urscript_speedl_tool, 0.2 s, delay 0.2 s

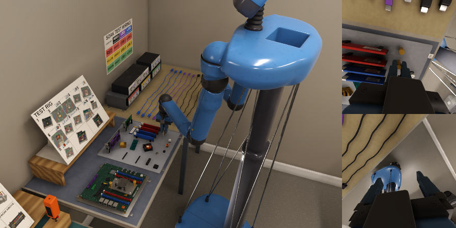R 324 1083 1772, 0 100 0, 77 0 64, 94. L 15 1138 1428, 0 100 1, 94 0 -34, 13. Base. Camera 1178, 3 58 82, 100 -5 0

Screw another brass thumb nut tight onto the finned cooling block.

speedl(in_tool([0.000, 0.000, 0.000, 0.00, 0.00, 0.00]), a=5) # right
rq_move(0) # right
speedl(in_tool([-0.132, -0.051, -0.053, -0.03, 0.01, -1.45]), a=5) # left
rq_move(255) # left
set_base([0.000, 0.000, 0.00])
